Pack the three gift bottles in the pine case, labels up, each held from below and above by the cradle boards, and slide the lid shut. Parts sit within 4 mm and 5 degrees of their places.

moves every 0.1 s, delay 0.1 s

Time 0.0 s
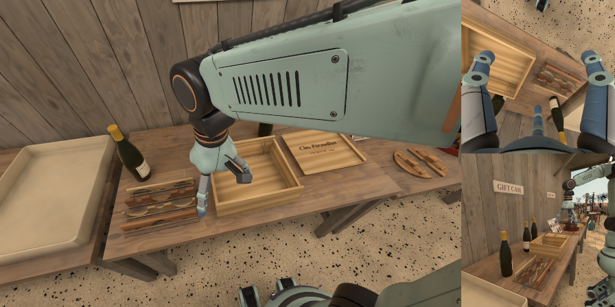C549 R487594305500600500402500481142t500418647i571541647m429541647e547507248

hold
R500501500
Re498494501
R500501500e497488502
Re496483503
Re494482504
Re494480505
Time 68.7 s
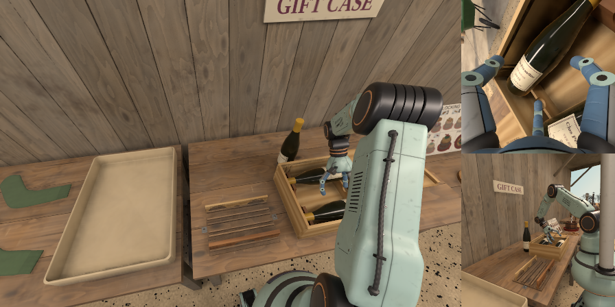C549 R607658337518577439473563572118t500432647i558534647m442534647e572550317

R498459509493491501500t500493500
R497464516491486501500t500496500i502501500
R495468524492483501500t500500499
R494470530494482501500t500501500
R492473534495482501500
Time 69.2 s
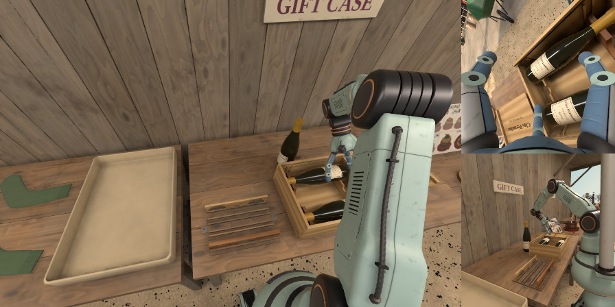C549 R605634346531570436455570556141t500421647i567539647m432539646e564544315

R490475537495482500500
R487478538496481500500
R485480538497481500500
R483482537497481499500
R481486537496481499500
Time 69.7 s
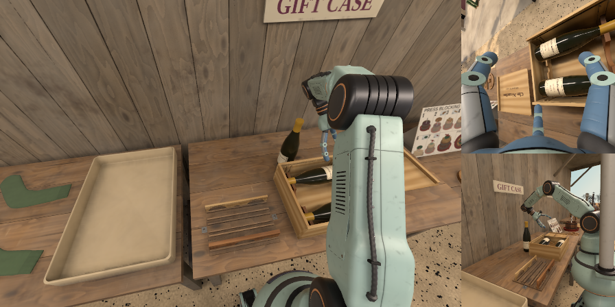C549 R600622364550567444441573534140t500422647i567539647m432539646e557548319

R478489535495482499500
R476492534494482499500
R474495531493482499500
R473498527493483499500
R472502524492483498500
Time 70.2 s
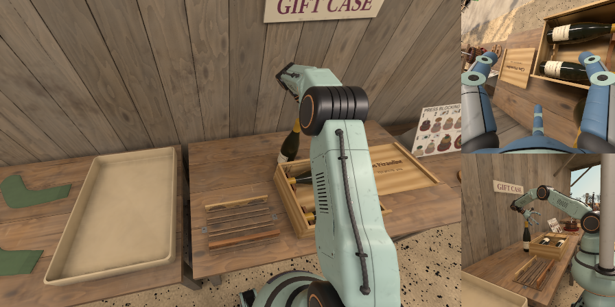C549 R588616383567561458434575505140t500422647i567539647m432539646e546557325

R472505522491484498500
R472509519489485498500
R471512515488485498500
R471515512488486497500
R471517510488486497500
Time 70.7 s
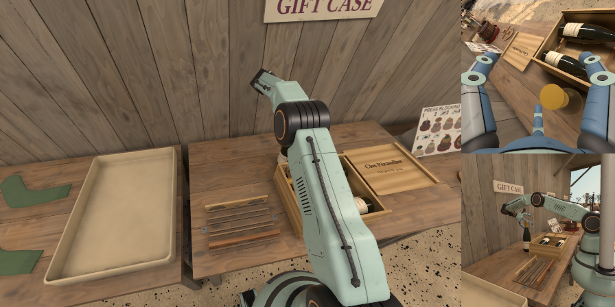C549 R573619394580552469440575472140t500422647i567539647m432539646e535568329

R473520507487487497500
R473522504486488496500
R474523502486489496500
R475524501485489496500
R477525499485489496500
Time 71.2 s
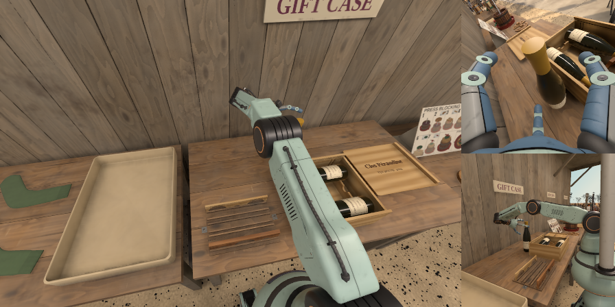C549 R559630398589540478455567441140t500422647i567539647m432539646e524581331

R477526497485490495500
R479526495485491495500
R480527494485491495500
R482528492484491494500
R483529491484491494500
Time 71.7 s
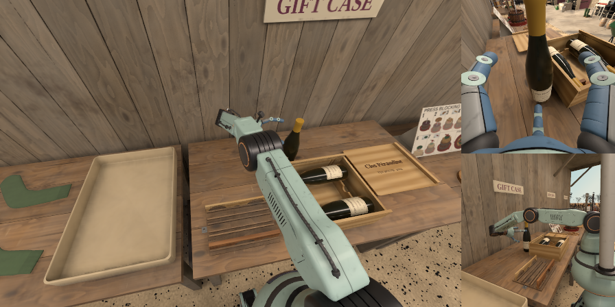C549 R546645396596525487476548416140t500422647i567539647m432539646e514596329

R486528492484492494500
R487528491484492494500
R490528490485493494500
R492528490484493493500
R496527490484493493500
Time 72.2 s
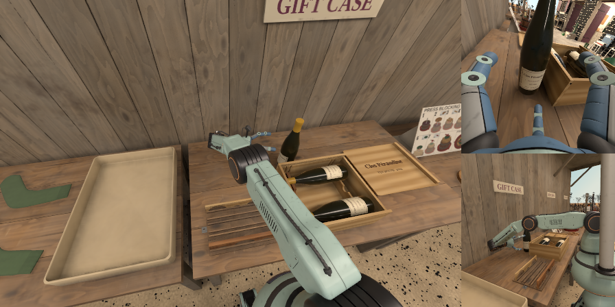C549 R539658391599512495492525403140t500422647i567539647m432539646e509605327

R499526491485494494500
R500521493488495495500
R501515495492497496500
R501507497496498498500
hold
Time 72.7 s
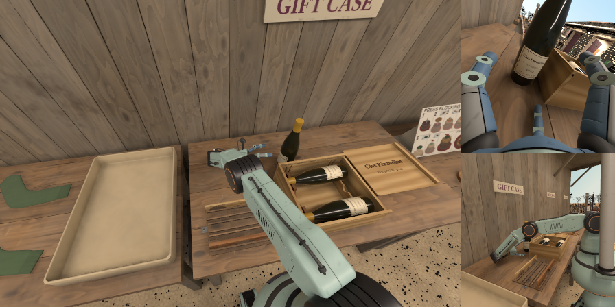C549 R539670387600500504504501400140t500422647i567539647m432539646e506614325

hold
hold
R512500501500501500500
R525500502
R535500502500502501500
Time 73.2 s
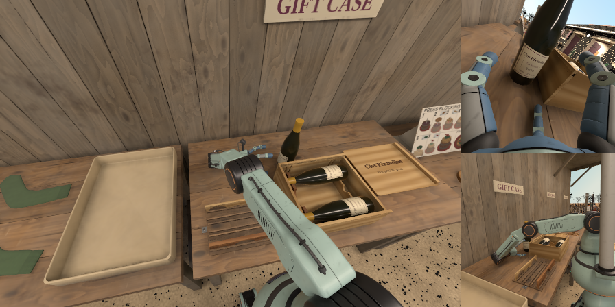C549 R541670387600500504504500400140t500422647i567539647m432539646e507613326

R538499501t500505500i496498500m505497500
R538499501500501500500
R535500501t500509500i492495500m508495500
R528500500t500509500i491495500m510494500
R519500500t500508500i491495500m510494500
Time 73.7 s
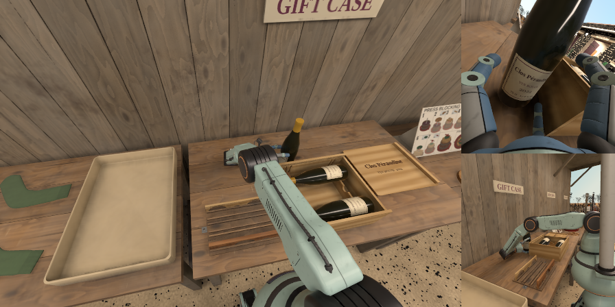C549 R560670388600500502502500400127t500428647i562536647m438536647e517607331

R509500500t500506500i491495500m510494500
Rt500494500i491495500m510494500
R500500499t500492500i491495500m510494500
R500500498i490495500m510494500
Ri490494500m510494500
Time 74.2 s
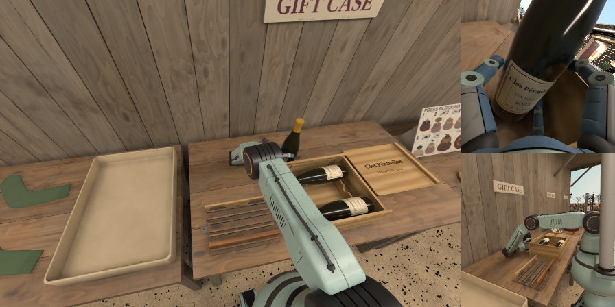C549 R565670388600500502502500400104t500430647i548528647m453527647e520605331

R500500500t500510500i495497499m505497499
Rt500525500i483490497m518489497
Rt500534498i472484491m529483491
Rt500534497i470481489m531480488
Rt500533498i477480491m524479490
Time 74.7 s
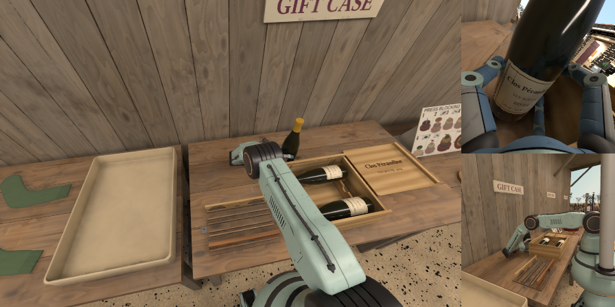C549 R565670387600500502502500400080t500435647i531524645m470525645e520605331

Ri485479493m516478492
Ri487478494m514477493
R500498500
R500490500
R499479500500500501500i489478494m513477493
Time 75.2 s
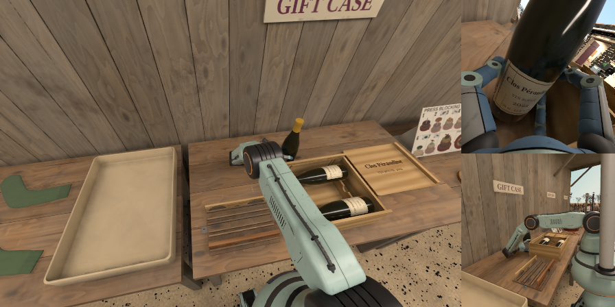C549 R565670387600500502502499400076t500435646i527524645m472524645e520604331

R497469501500500504500t500533498i484482492m521482490
R493466500499500509500
R485467500498500514500i486482493m522483490
R477470499497501518500i493478495m516484493
R471474498497501519500
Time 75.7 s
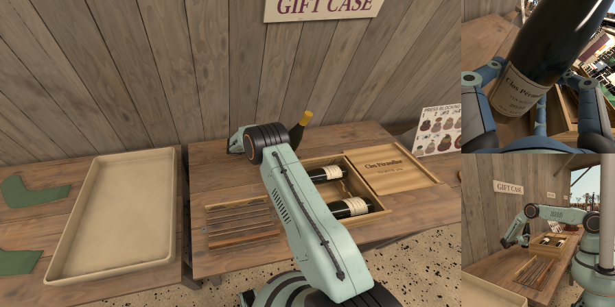C549 R560656387599517502503496400071t500435646i520526643m475522644e519585330

R468476496497501519500i495476495m514483493
R466477492497501519500
R464478489497501519500i494475493
R463479486497501519500
R461479484497501519500i494474493m512483494
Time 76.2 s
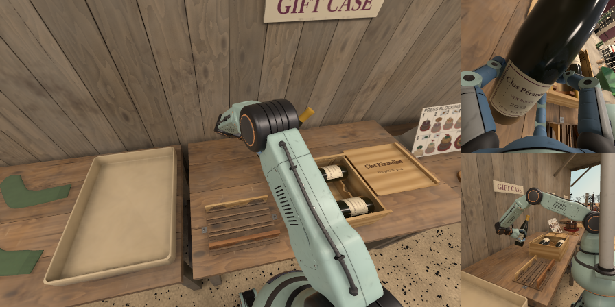C549 R540645382584554497505488401071t500434646i522525644m477522644e515559320

R462481480497501518500
R461482477497501518500
R461482474497501519500i493474493m510483495
R461483471497501519500
R462485468497501518500
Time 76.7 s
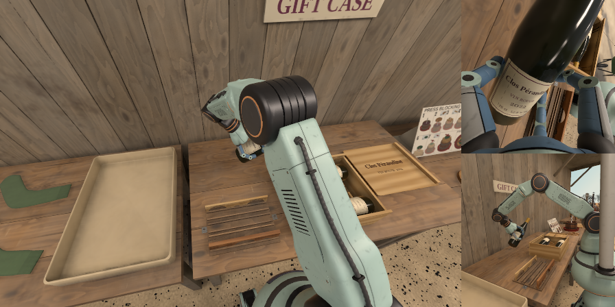C549 R521638371563578492508484402071t500433646i523524645m478521644e515546311

R462486465497501518500i492474492m508484495
R462487461497501518500
R463488459497501518500t500534499i493474492m506484496
R465490457496501518500
R467492456496501517500
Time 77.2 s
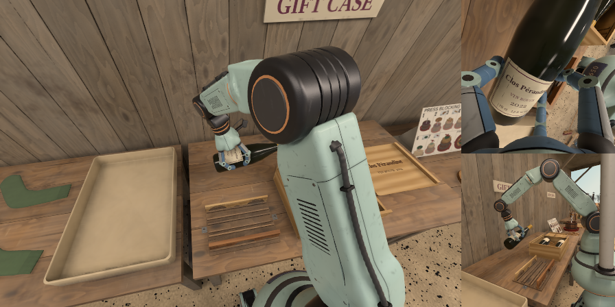C549 R500633351533593486514480403071t500433646i524523645m478521644e518530297

R469494455497501516500t500534499m504484497
R471496454497501515500
R473500452498501512500
R475505454499501509500
R481510464i492474491m503484496
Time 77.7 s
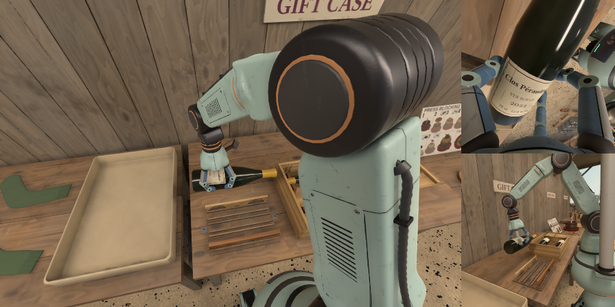C549 R483633326506598480519479404071t500432646i525522645m479521644e521520284

R490511479
R496507490m502483497
hold
hold
Ri492474491m501483497
hold
